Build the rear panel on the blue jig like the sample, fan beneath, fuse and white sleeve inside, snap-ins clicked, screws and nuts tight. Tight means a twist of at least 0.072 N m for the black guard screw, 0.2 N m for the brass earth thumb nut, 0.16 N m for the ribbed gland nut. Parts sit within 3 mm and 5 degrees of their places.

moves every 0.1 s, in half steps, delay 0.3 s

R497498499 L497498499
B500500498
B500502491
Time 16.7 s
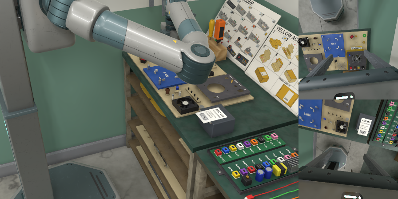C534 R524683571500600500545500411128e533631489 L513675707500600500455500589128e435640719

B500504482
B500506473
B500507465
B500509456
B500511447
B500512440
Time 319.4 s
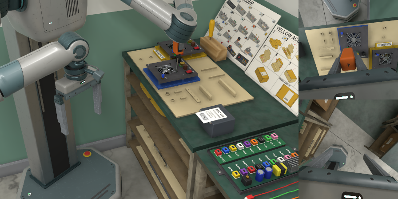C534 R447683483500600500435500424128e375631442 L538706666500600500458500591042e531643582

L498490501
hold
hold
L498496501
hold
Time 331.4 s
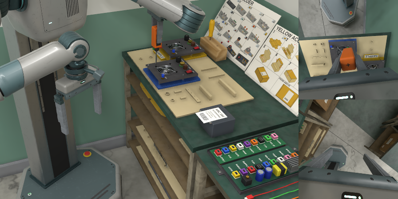C534 R447683484500600500435500424128e375631442 L511704678500600500455500589042e540641600

hold
hold
L499510503
hold
hold
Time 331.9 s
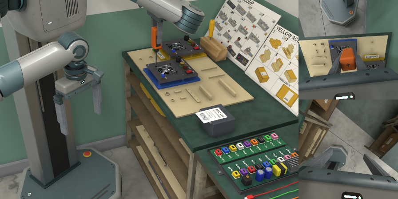C534 R447683483500600500435500424128e375631442 L511705678501600500455501589042e540642600

hold
L499510503
hold
L499510503
hold
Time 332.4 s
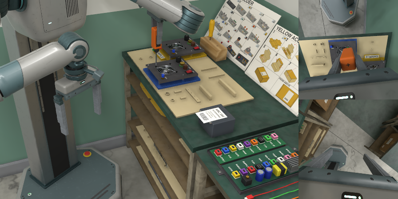C534 R447683483500600500435500424128e375631442 L511705678501600500455501589042e540642600

hold
L498510501
hold
hold
L499510503
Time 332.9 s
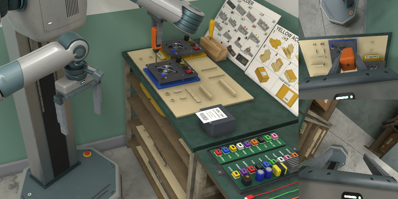C534 R447683483500600500435500424128e375631442 L511705678500600500455501589042e540642600

hold
hold
hold
L499510503
hold
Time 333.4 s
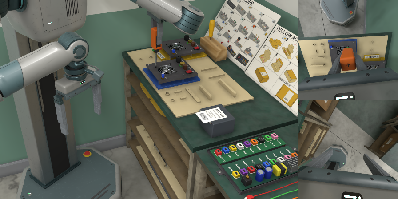C534 R447683483500600500435500424128e375631442 L511705678500600500455500589042e540642599

hold
hold
L499510503
hold
hold
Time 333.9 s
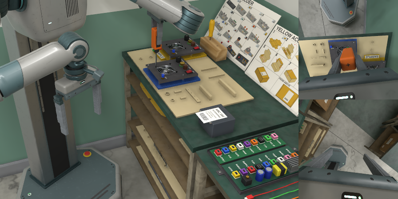C534 R447683483500600500435500424128e375631442 L511706678500600500455500589042e540642600

hold
L498510501
hold
hold
L498510504
